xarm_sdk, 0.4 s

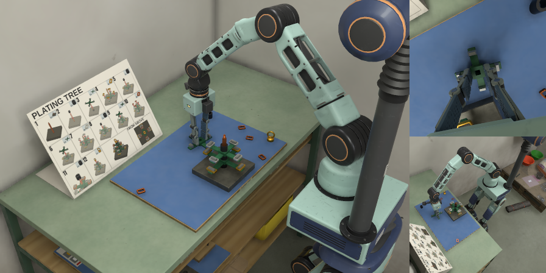R 579 -71 41, 0 0 -100, -16 -99 0, 28. Base. Camera -315 1052 1156, 48 -62 -61, -79 -61 0
arm.set_servo_cartesian([578.5, -70.6, 41.0, 179.8, 0.1, -9.0])
arm.set_gripper_position(170)
base.move(0.0, 0.0, 0.0)

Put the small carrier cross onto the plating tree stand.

arm.set_servo_cartesian([577.1, -70.4, 60.0, 179.9, 0.1, -9.0])
arm.set_gripper_position(134)
base.move(0.0, -0.2, 0.0)
